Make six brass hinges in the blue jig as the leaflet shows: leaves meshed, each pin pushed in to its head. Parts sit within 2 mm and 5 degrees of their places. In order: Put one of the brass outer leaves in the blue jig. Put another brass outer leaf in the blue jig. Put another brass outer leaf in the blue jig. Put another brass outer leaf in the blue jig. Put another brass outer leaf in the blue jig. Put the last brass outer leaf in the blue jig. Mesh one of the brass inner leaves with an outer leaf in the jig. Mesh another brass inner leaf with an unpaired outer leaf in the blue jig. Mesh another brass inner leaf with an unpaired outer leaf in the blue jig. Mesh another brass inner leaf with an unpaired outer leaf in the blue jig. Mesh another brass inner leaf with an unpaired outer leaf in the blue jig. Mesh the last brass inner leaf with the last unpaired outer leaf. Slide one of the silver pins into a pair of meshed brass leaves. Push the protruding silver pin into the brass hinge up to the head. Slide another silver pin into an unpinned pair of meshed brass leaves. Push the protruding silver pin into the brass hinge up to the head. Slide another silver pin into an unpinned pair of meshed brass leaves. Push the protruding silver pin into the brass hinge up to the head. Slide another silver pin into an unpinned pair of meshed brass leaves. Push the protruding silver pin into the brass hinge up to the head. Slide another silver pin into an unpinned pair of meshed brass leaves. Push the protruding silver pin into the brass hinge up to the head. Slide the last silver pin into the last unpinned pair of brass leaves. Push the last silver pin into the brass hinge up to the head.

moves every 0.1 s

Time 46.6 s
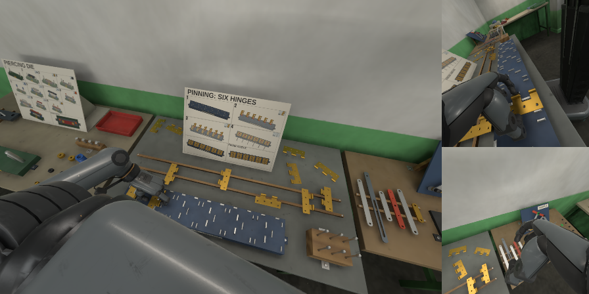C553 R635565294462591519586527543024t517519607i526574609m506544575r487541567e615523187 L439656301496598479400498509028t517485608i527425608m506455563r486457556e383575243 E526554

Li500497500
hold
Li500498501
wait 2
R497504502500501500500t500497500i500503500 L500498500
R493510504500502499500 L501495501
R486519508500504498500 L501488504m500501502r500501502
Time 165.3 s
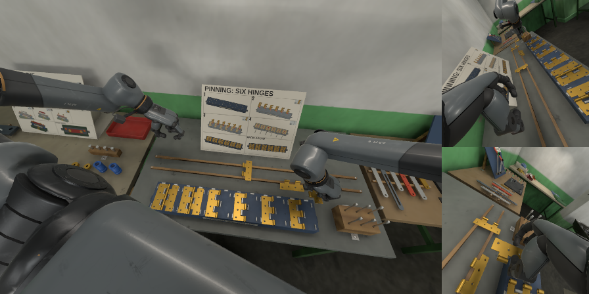C553 R581644304502600507596500472010t517528608i525563609m506545563r486543557e609546260 L453623350498600493400498497015t517476608i526432609m506456575r487460567e391528294 E526554

R450507478
R451511478
R455515480500499500500
R461516483
R470515486
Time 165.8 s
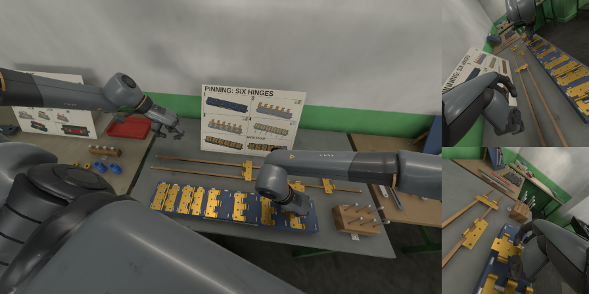C553 R558651294502600507596500472010t517528608i525563609m506545563r486543557e599555269 L453623350498600493400498497015t517476608i526432609m506456575r487460567e391528294 E526554

R481510491
R490506495499500501500
hold
hold
R500500500
hold
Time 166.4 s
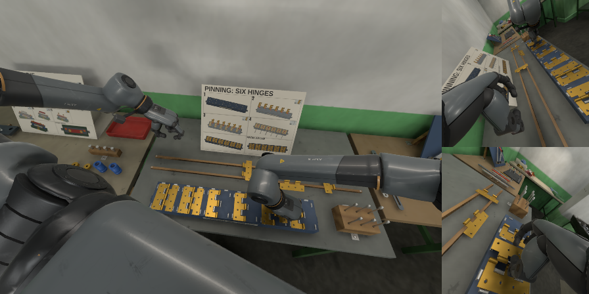C553 R554653292501600506596500472010t517528608i525563609m506545563r486543557e596559271 L452623350498600493400498497015t517476608i526432609m506456575r487460567e391528294 E526554

hold
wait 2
R500502497501501500500
R499504495502501500500
R498506495502501500500
R498507497502501500500
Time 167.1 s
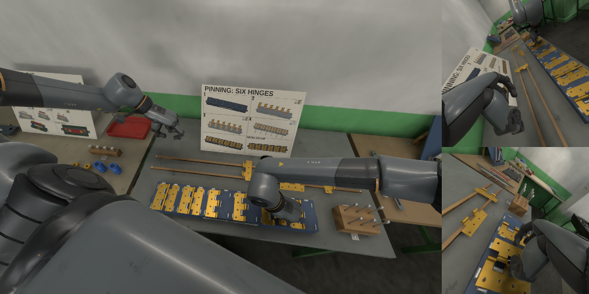C553 R553655290501600508596501471010t517528608i525563609m506545563r486543557e596560271 L453623350498600493400498497015t517476608i526432609m506456575r487460567e391528294 E526554

R499506498
R500504499
hold
hold
R500500500
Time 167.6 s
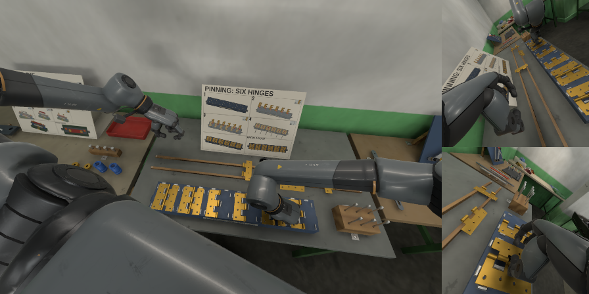C553 R553656290501600509596501471010t517528607i525564610m506545563r486543557e596561271 L453623350499600493400498497015t517476608i526432609m506456575r487460567e391528294 E526554

Rt501504499i500492496
hold
hold
R500500500
hold
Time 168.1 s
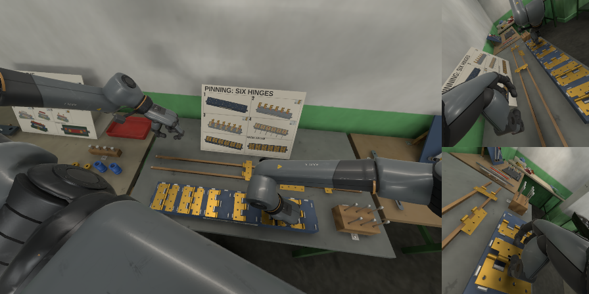C553 R553656290501600509596501471010t517528607i525564610m506545563r486543557e595561271 L453623350498600493400498497015t517476608i526432609m506456575r487460567e391528294 E526554

hold
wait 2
Rt501502499i500497498
Rt500499500i500501500
hold
Rt500498500i500502500
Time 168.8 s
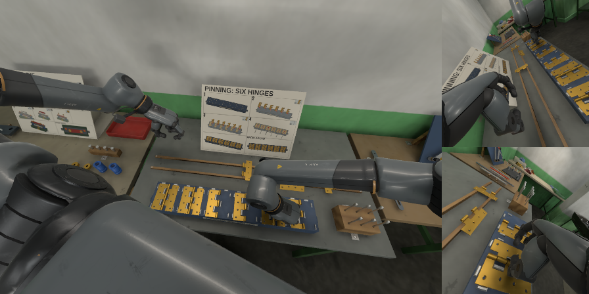C553 R553656290501600509596501471011t517528607i526564609m506545563r486543557e595561271 L453623350498600493400498497015t517476608i526432609m506456575r487460567e391528294 E526554

Rt500497500i500503500
Rt500496501i500503500
Rt500496501
Rt500496501
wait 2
Rt500496501i500501500
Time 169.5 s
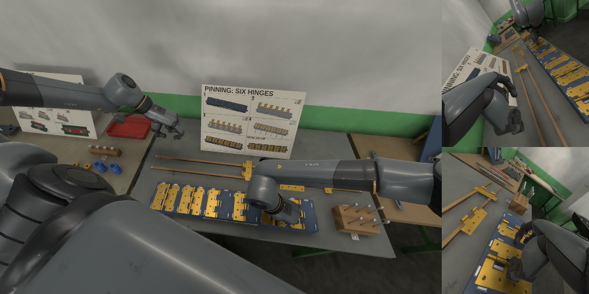C553 R553656290501600509596501471016t517524607i526568609m506545563r486543557e595561271 L453623350498600493400498497015t517476608i526432609m506456575r487460567e391528294 E526554

R500499500
R500497500
R499492503t499498501
R496486507t500502500i500501500m500499504r500499504
R490481515t500503500m500498507r500499505
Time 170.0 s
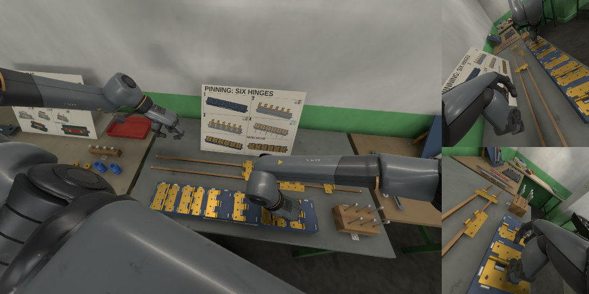C553 R551652292501600509596501471019t517521608i526569610m506544565r487542559e595559272 L453623350498600493400498497015t517476608i526432609m506456575r487460567e391528294 E526554

R485480523m500499509r500499505
R480484533r500499505
R476488538499499500500m500501505r500499505
R474494540r500499504
R474501540
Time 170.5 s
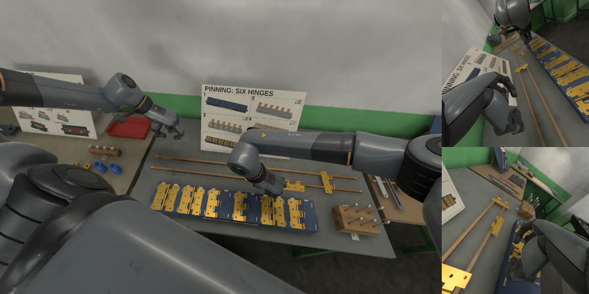C553 R540645311502600508596501471017t517523608i526569610m506544574r487540566e584558279 L453623350498600493400498497015t517476608i526432609m506456575r487460567e391528294 E526554

R476510539
R477517537500499500500
R480521532
R484522526
R489517518
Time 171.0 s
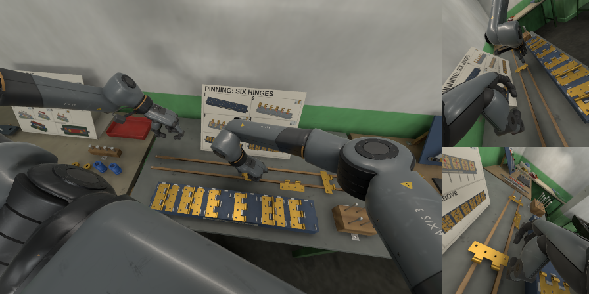C553 R530655328502600507596500472017t517523608i526569610m506544574r487540566e565565284 L453623350498600493400498497015t517476608i526432609m506456575r487460567e391528294 E526554

R494511510
R498506504
hold
hold
hold
hold
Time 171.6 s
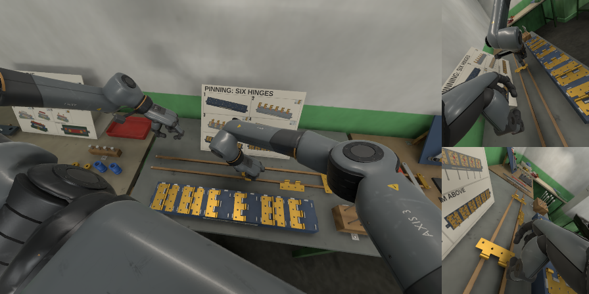C553 R528657330502600508596500472017t517523608i526569610m506544574r487540566e561567284 L452623350498600493400498497015t517476608i526432609m506456575r487460567e391528294 E526554

hold
hold
R502505505
R504511511499501500500
R505517515e486518495
R505520516e485522493
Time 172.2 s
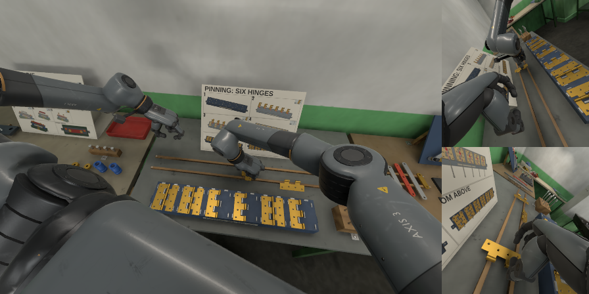C553 R530661334502600506596500471017t517523608i526569610m506544574r487540566e557571283 L453623350498600493400498497015t517476608i526432609m506456575r487460567e391528294 E526554

R503518510e487519494
R501513504e491512496
R500508501e496508497
R501504500e499506498
R500501500500501500500
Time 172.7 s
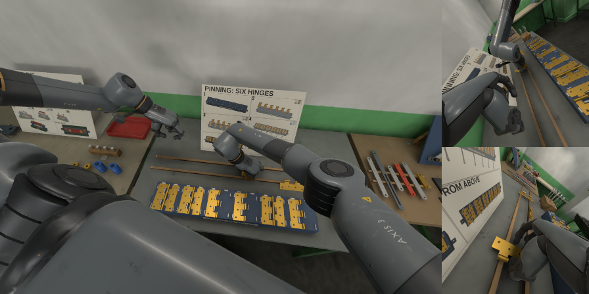C553 R531667337502600506596500471017t517523608i526569610m506544574r487540566e553577281 L453623350498600493400498497015t517476608i526432609m506456575r487460567e391528294 E526554

hold
hold
R500500500
Rt500503500i500497500
Rt500505500i499494500
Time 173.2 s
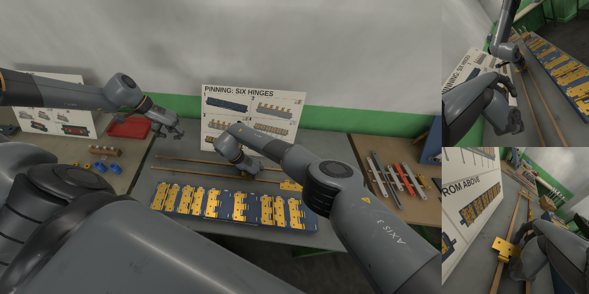C553 R531668337502600506596500470015t517525608i526568610m506544574r487540566e552578280 L453623350498600493400498497015t517476608i526432609m506456575r487460567e391528294 E526554

hold
Ri499494499
Rt500498499i500498499
Rt501500499i500497498m500500499r500500499
Rt501502498i500497498m500500497r500500497
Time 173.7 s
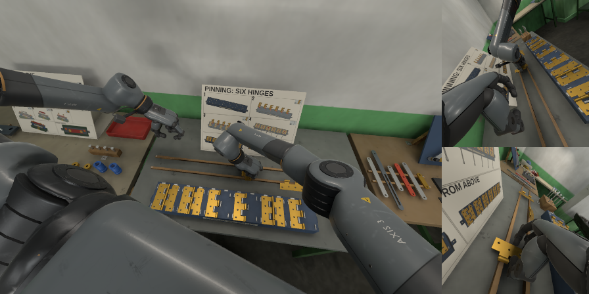C553 R531667337502600506596500470011t517526607i525563608m506544574r487540566e552578280 L453623350498600493400498497015t517476608i526432609m506456575r487460567e391528294 E526554

Rt501504499i500497499
Rt500504499i500497499m500500497r500500497
Rm500500497r500500497
Ri500496499m500500497
Rt500502499r500501498
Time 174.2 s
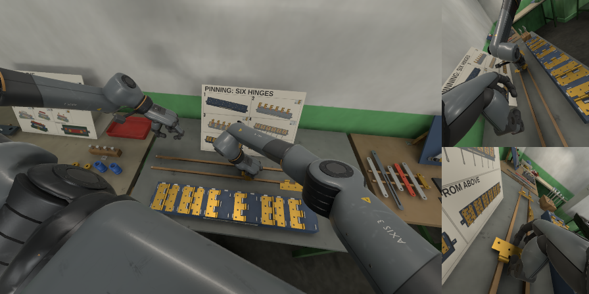C553 R531667337502600506596500470010t518528607i525563609m506544569r487540561e552578280 L453623350499600493400498497015t517476608i526432609m506456575r487460567e391528294 E526554

R501499499
R501495499
R500487498
R500480494e519494502
R500472487
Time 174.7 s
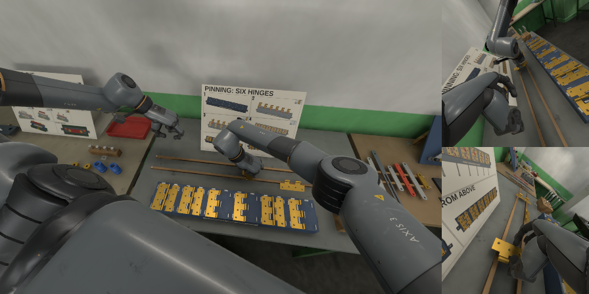C553 R531661334502600506596500470009t517528607i525563609m506544569r487541560e557575281 L453623350499600493400498497015t517476608i526432609m506456575r487460567e391527294 E526554

R500467480500499500500
R500466472e531481501
R500469464e527474503
R499477457e522471503
R499487454499500500500e516475502
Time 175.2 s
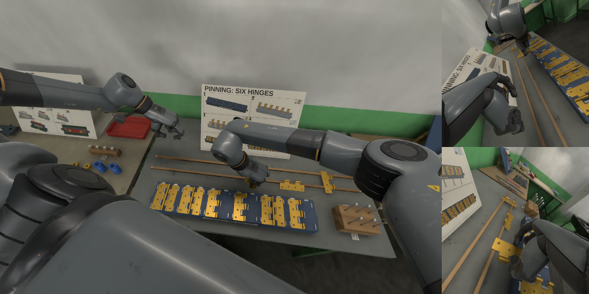C553 R530646317501600508596501472009t517528607i525563609m506544569r487541560e572564282 L453623350499600493400498497015t517476608i526432609m506456575r487460567e391528294 E526554

R499499452e507477503
R499509453e503486502
R499515458e500500500
R499517465499500500500e501509498
R500514475
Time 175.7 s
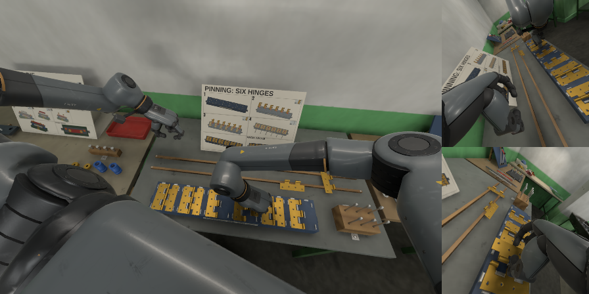C553 R529650297501600507596501472009t517528607i525563609m506544569r487541560e575560282 L453623350498600493400498497015t517476608i526432609m506456575r487460567e391528294 E526554

R500510485
R500505494
hold
hold
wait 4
R499502500500501500500
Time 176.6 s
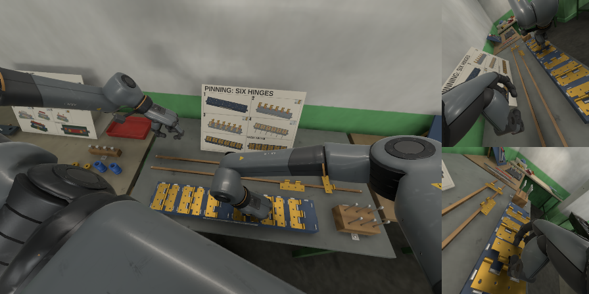C553 R529653293501600507596501472009t517528607i525563609m506544569r487541560e575562282 L453623350498600493400498497015t517476608i526432609m506456575r487460567e391527294 E526554

R497505501500502500500
R497506501
R498506501500501499500
R499505501
R500504500500501500500
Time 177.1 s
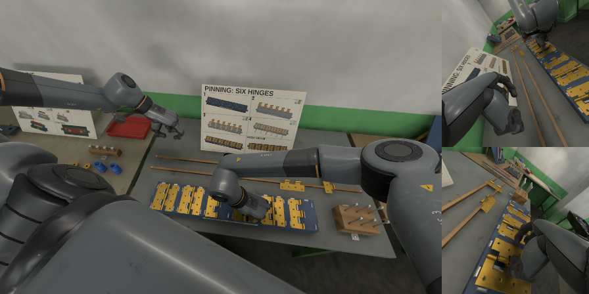C553 R528656294502600506595500470009t517528607i525563609m506544569r487541560e573564282 L453623350498600493400498497015t517476608i526432609m506456575r487460567e391527294 E526554

hold
hold
hold
Rt500501500i500498499
Rt500499500i500500501
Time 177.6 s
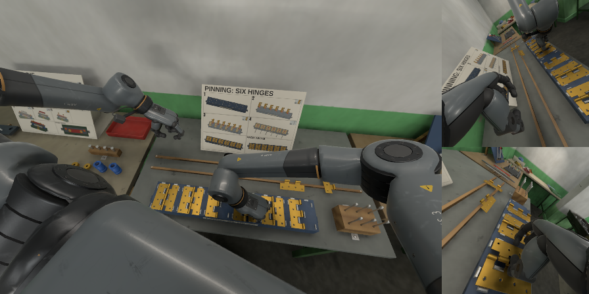C553 R528656294502600507595500469009t517528607i525563609m506544569r487541560e573564282 L453623350498600493400498497015t517476608i526432609m506456575r487460567e391527294 E526554

R500501500i500501500
Rt500498500i500502500
Rt500497501i500503500
Rt500496501i500503500
Rt500495501
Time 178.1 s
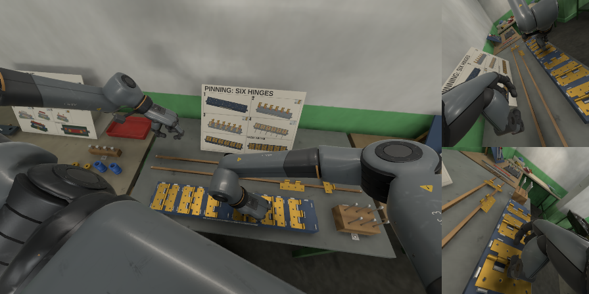C553 R528656294502600507595500469012t517526606i526566610m506544569r487541560e573564282 L453623350498600493400498497015t517476608i526432609m506456575r487460567e391528294 E526554

hold
Rt500496501i500501500
Rt500496502
hold
Rt500496502
hold
R499500500t500502501i500494499m500500506r500499506
R499498500
R500493501500501500500t500503500m500500505
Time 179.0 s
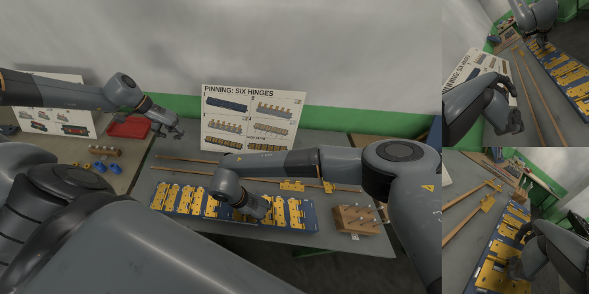C553 R528656293502600507595500469012t518525608i525563609m506544573r487540565e574564282 L453623350498600493400498497015t517476608i526432609m506456575r487460567e391527294 E526554

R502487502500503501500t500504500
R506485505501506502500
R510485507501510502500t500503500
R512487510501514503500t500499500i500499500
R514489512501517504500t500502499i500497499m500500498r500500499
